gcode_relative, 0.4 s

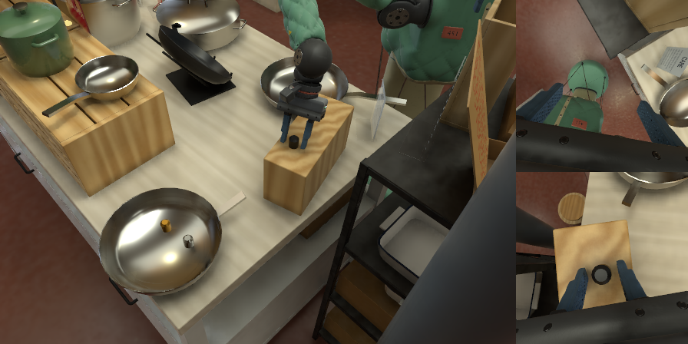R 741 -622 188, 39 -17 -91, -41 -91 0, 44. L 438 -86 385, 0 0 -100, 0 -100 0, 110. Camera 1481 -692 950, -64 -2 -77, -2 100 -1

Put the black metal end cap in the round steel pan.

T1 G91 G1 X-0.3 Y0.5 Z0.7 A0.0 B0.0 C0.0 S3.7
T2 G91 G1 X-0.4 Y0.4 Z0.2
